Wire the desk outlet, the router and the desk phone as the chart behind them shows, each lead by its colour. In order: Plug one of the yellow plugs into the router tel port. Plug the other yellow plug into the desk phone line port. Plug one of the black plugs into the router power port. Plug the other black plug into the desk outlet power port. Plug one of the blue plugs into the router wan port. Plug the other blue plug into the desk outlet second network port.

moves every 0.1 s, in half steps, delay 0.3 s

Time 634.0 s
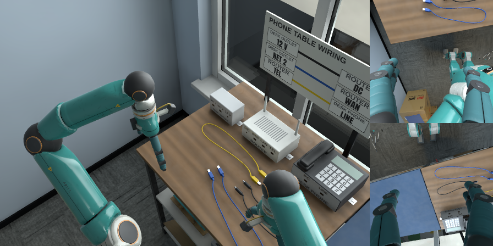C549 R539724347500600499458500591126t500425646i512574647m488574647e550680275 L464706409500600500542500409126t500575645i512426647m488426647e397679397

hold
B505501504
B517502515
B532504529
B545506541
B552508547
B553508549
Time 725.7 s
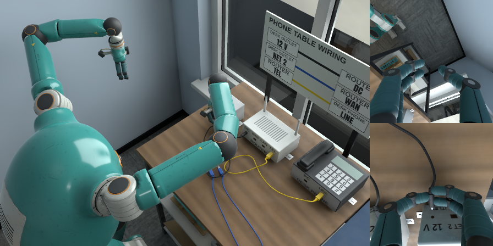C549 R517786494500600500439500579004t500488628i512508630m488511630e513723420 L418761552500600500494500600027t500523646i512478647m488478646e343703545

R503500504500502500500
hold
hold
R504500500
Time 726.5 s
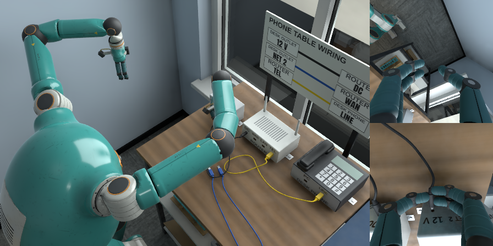C549 R520786496500600500441500581004t500488628i512508630m488511630e512724422 L418761552500600500494500600027t500523646i512478647m488478646e343703545

R507500504
R507500504
hold
hold
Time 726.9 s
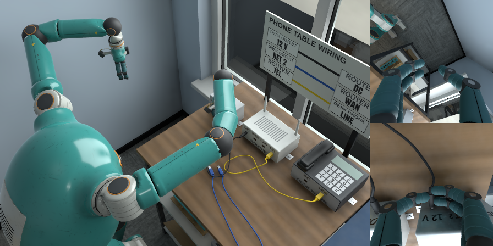C549 R521786497500600499441500581004t500488628i512508630m488511630e511724424 L418761552500600500494500600027t500523646i512478647m488478646e343703545

R509500505502498497500t500514491i500488493m500487493
R514500508506498494500t500515491
R517500510507498492500i500487492
R519500511507498492500m500487492
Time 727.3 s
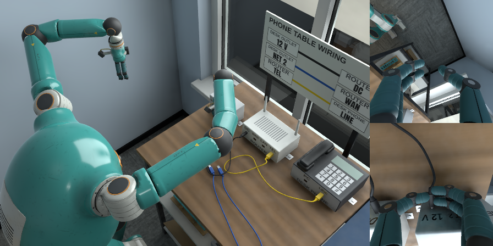C549 R521786497500600500440500580004t500488628i512508630m488511630e511724424 L418761552500600500494500600027t500523646i512478647m488478646e343703545

hold
hold
R504500500e502492497
R497502494
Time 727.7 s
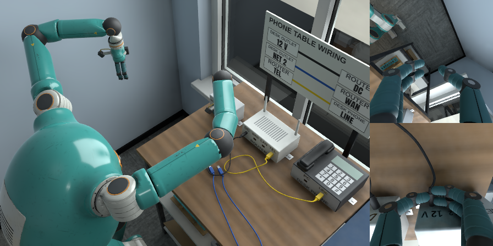C549 R522786498505600503439500579004t500489628i512508630m488510631e511724423 L418761552500600500494500600027t500523646i512478647m488478646e343703545

hold
R497500496
hold
hold
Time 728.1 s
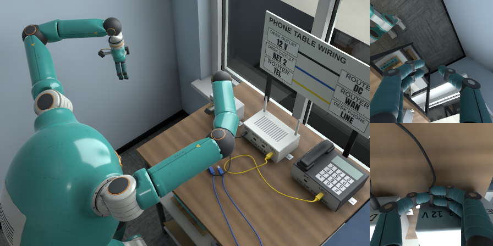C549 R522786498505600504439500579003t500489628i512508630m488511631e512723421 L419761552500600500494500600027t500523646i512478647m488478646e343703545

R498498499m500486492
R500494500t500509494i500493495m500491495
R498490499t500499499i500504499m500501498
R497486498t500491502i500511500m500508499
R489478491499500502500t500489502i500512500m500510499
